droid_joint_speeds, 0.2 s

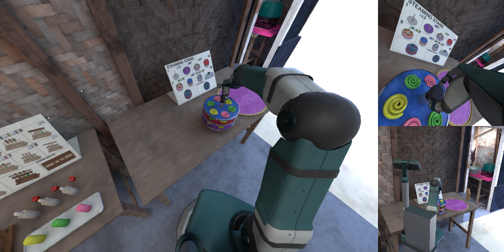R joints -23 24 90 29 0, 630 255 223, 0 0 -100, 92 39 0, 28, tips 15 17 125, 18 73 126, 6 45 70. Torso joints 565. Base. Head 24 53. Camera 8 204 709, 55 25 -80, 41 -91 0

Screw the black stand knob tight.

[0.00, 0.00, 0.00, 0.00, 0.00, 0.80, -0.064, 0.030, 0.000, 0.055, -0.032, 0.000, 0.000, 0.000, 0.000, 0.000, 0.000, 0.000, 0.00, 0.00, 0.00]
